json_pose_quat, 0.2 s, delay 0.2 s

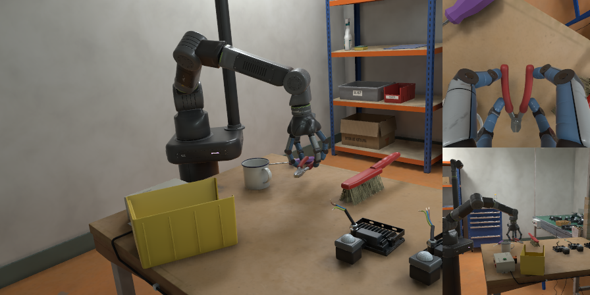R 401 427 69, 1 8 -100, 92 38 4, 70, tips 0 -43 146, 46 1 146, 1 42 146, -41 -1 146. Camera 1679 313 500, -95 -12 -28, -9 99 -11
{"arm": {"position": [0.401, 0.427, 0.069], "rotation": [0.018, -0.554, -0.831, -0.038], "gripper": 0.070, "thumb": [0.000, -0.043, 0.146], "index": [0.046, 0.001, 0.146], "middle": [0.001, 0.042, 0.146], "ring": [-0.041, -0.001, 0.146]}}

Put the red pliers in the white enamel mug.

{"arm": {"position": [0.405, 0.399, 0.130], "rotation": [0.105, -0.690, -0.700, -0.151], "gripper": 0.055, "thumb": [0.000, -0.027, 0.142], "index": [0.022, -0.002, 0.140], "middle": [0.000, 0.019, 0.139], "ring": [-0.019, 0.002, 0.139]}}
